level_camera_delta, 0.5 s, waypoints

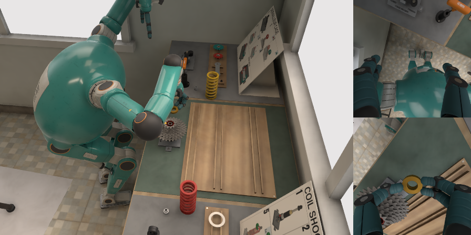R -14 898 965, 0 100 -1, 75 1 66, 32, tips 0 -25 130, 12 24 131, -12 23 131. L -138 707 1327, 0 100 0, 22 0 -98, 126, tips 0 75 145, 12 -74 147, -12 -74 147. Base. Camera 958, 0 70 72, 100 0 0

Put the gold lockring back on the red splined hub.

R489459411500500501485t500512495i500490496m500490496 L500500500 B500500500
